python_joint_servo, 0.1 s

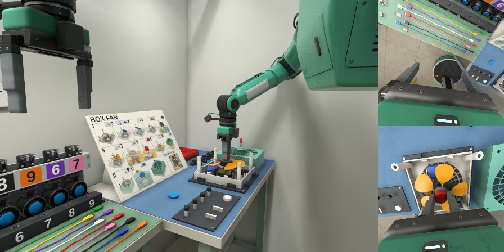R joints 19 80 -58 123 58 -65 56, 352 -409 97, 0 0 -100, -15 -99 0, 31. L joints 67 48 -64 113 79 -103 61, 529 228 322, 0 0 -100, 0 -100 0, 110. Torso joints 791. Base. Camera 228 511 336, 29 -95 -13, -96 -30 1
right.servo_j([0.333, 1.388, -1.005, 2.150, 1.014, -1.136, 0.980])
right.gripper.move(0.031)
left.servo_j([1.173, 0.836, -1.123, 1.980, 1.381, -1.804, 1.062])
left.gripper.move(0.110)
torso.move(0.791)
base.move(0.000, 0.000, 0.000)

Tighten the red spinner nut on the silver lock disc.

right.servo_j([0.339, 1.384, -1.011, 2.146, 1.022, -1.139, 1.516])
right.gripper.move(0.001)
left.servo_j([1.171, 0.836, -1.124, 1.980, 1.379, -1.802, 1.062])
torso.move(0.792)
